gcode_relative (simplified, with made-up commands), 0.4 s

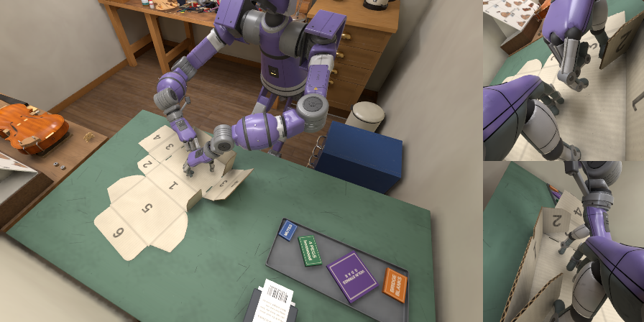R 545 -84 37, 7 17 -98, 36 92 18, 34, tips 16 14 109, 16 81 110, 6 44 75, -10 40 66. L 597 -4 16, 0 1 -100, -56 83 1, 70, tips 15 -7 124, 21 -99 124, 4 -83 124, -13 -86 122. Base. Camera 933 407 747, -50 -33 -80, -55 83 0

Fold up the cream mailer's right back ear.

T1 G91 G1 X51.3 Y-54.7 Z19.4 A-2.4 B-5.8 C-3.4 S34.2
T1 M100 (thumb) -1.2 0.1 -0.1
T2 G91 G1 X0.0 Y0.0 Z0.0 A0.0 B0.0 C0.0 S38.8
T2 M100 (thumb) 1.3 -23.9 -3.1
T2 M100 (index) -0.9 19.6 2.3
T2 M100 (middle) 0.7 11.1 -2.7
